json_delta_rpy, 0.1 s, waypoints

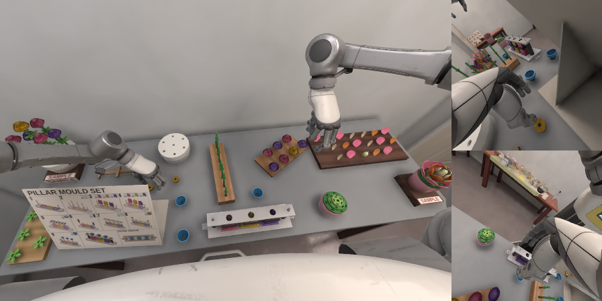R 452 -320 341, 0 0 -100, -100 -1 0, 58, tips 13 14 134, 26 88 136, 7 88 135, -11 44 71. L 475 264 74, -12 3 -99, 28 96 0, 50, tips 13 -18 134, 26 -84 136, 7 -84 135, -11 -43 71. Base. Head -6 55. Camera 128 -7 785, 56 -6 -82, -11 -99 0

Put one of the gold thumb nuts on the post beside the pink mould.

{"right": {"position": {"x": 0.0, "y": -0.3, "z": 0.0}, "thumb": {"thumb_x": -0.6, "thumb_y": -0.7, "thumb_z": 0.0}, "index": {"index_x": 0.0, "index_y": 0.2, "index_z": 0.0}, "middle": {"middle_x": 0.9, "middle_y": 0.4, "middle_z": 0.0}, "ring": {"ring_x": 0.0, "ring_y": 0.0, "ring_z": 0.1}}, "left": {"position": {"x": 15.2, "y": 33.9, "z": -22.7}, "rotation": {"roll": 0.0, "pitch": -0.2, "yaw": 6.4}, "thumb": {"thumb_x": 0.1, "thumb_y": 0.1, "thumb_z": 0.1}, "index": {"index_x": 0.0, "index_y": 0.1, "index_z": 0.0}, "middle": {"middle_x": 0.0, "middle_y": -0.2, "middle_z": 0.0}, "ring": {"ring_x": 0.0, "ring_y": -0.3, "ring_z": -0.4}}, "head": {"pan": 0.6, "tilt": 0.0}}
